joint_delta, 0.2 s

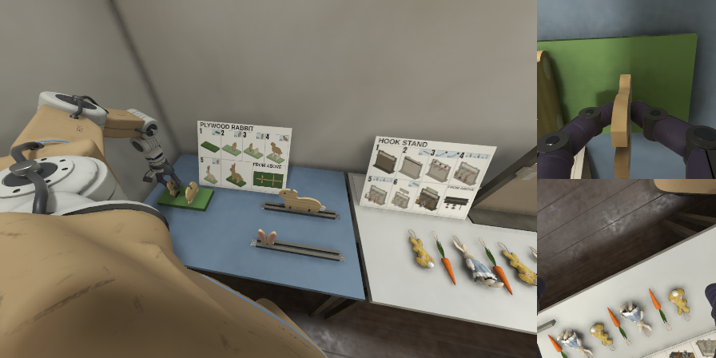R joints -30 146 27 97 -64 43 46, 391 -388 370, 0 0 -100, 0 100 0, 126, tips 0 -74 146, 0 74 147. L joints 84 84 -123 59 -54 19 12, 204 701 74, 0 -1 -100, -51 86 -1, 1, tips 0 9 145, 0 -9 146. Torso joints 546. Base. Head 40 46. Camera 79 54 657, 53 45 -72, 64 -76 0

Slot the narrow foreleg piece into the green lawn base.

Ri500500500 L475488493464526557500499t500478487i500535477 B500500500 E499500
